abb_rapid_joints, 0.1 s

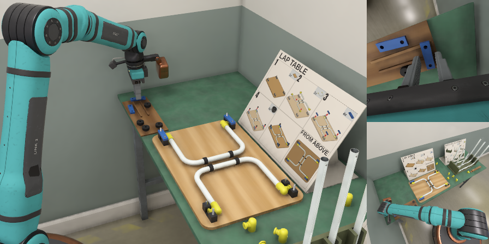R joints -43 20 99 0 61 53, 613 507 738, 0 0 -100, 18 98 0, 29. Camera 138 -903 1546, 36 76 -54, 90 -44 -1
MoveAbsJ [-42.6,19.6,98.6,-0.2,61.5,53.3], vmax, fine, tool0;
g_MoveTo 28.9;

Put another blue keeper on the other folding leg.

MoveAbsJ [-42.6,20.0,99.2,-0.2,60.4,53.4], vmax, fine, tool0;
